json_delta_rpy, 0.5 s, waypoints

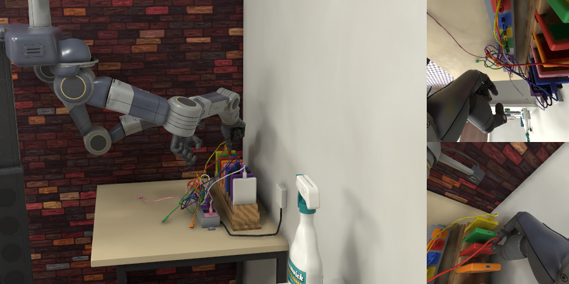R 645 -5 194, 6 7 -100, 58 81 9, 0, tips 14 39 125, 16 54 126, 7 44 65, -10 42 58, -22 41 53. L 498 -62 205, 13 -99 -1, 39 4 92, 8, tips 17 -31 106, 18 -64 108, 7 -44 75, -10 -40 66, -21 -39 59. Base. Camera -204 -1754 739, 40 88 -26, 91 -41 -1

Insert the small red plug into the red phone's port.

{"right": {"position": {"x": 0.2, "y": -1.6, "z": -5.2}, "rotation": {"roll": 0.3, "pitch": -3.2, "yaw": 0.0}, "thumb": {"thumb_x": 2.1, "thumb_y": 13.9, "thumb_z": -4.0}, "index": {"index_x": 2.0, "index_y": -14.0, "index_z": -5.0}, "middle": {"middle_x": 0.0, "middle_y": 0.6, "middle_z": -2.7}, "ring": {"ring_x": 0.0, "ring_y": 0.8, "ring_z": -0.8}, "little": {"little_x": 0.0, "little_y": 1.0, "little_z": -2.0}}, "left": {"position": {"x": 0.4, "y": 0.6, "z": 0.0}, "rotation": {"roll": 0.0, "pitch": -0.2, "yaw": 0.0}, "thumb": {"thumb_x": 0.0, "thumb_y": 0.9, "thumb_z": -0.3}, "index": {"index_x": 0.0, "index_y": 0.3, "index_z": -0.1}, "middle": {"middle_x": 0.0, "middle_y": 0.2, "middle_z": -0.4}, "ring": {"ring_x": 0.0, "ring_y": -0.1, "ring_z": 0.2}, "little": {"little_x": 0.3, "little_y": 0.0, "little_z": 0.0}}, "base": {"forward": 0.0, "left": -0.1, "turn_left": 0.0}}
